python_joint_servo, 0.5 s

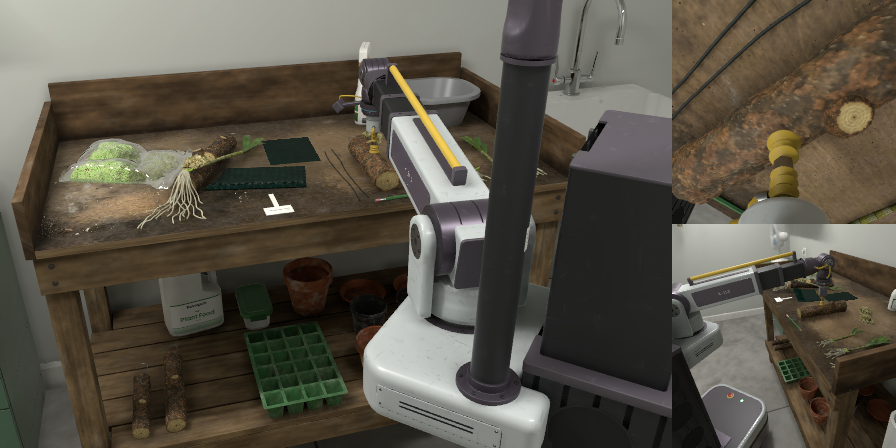R joints 50 99 76 76 0 -99 -70, 455 -476 634, 0 0 -100, 35 -93 0, 40. Torso joints 512. Camera -228 923 1242, 44 -77 -46, -87 -49 -1
arm.servo_j([0.865, 1.722, 0.076, 0.076, -0.002, -1.723, -1.228])
arm.gripper.move(0.040)
torso.move(0.512)

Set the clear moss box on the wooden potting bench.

arm.servo_j([0.819, 1.807, 0.069, 0.069, -0.002, -1.808, -1.164])
